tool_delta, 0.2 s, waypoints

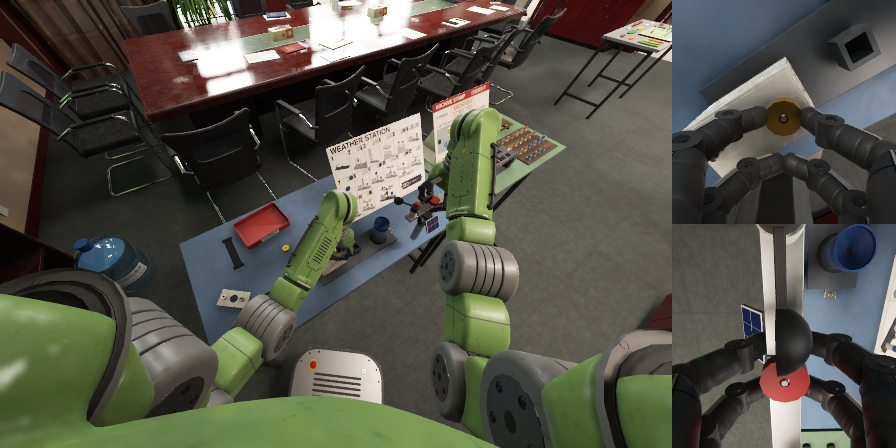R 298 536 442, 0 100 0, -55 0 84, 16, tips 18 -16 145, 18 17 145, -18 17 145, -18 -16 145. L 7 691 349, 0 100 0, 100 0 0, 20, tips 18 17 147, 18 -18 146, -18 -6 143, -18 6 143. Base. Camera 809, 0 83 56, 100 0 0

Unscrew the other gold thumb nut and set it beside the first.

R500500499500500500485t500538475i500447452m500448456r501551458 L502509500500500439485t500483493i500523490m500511495r500489495 B500500500
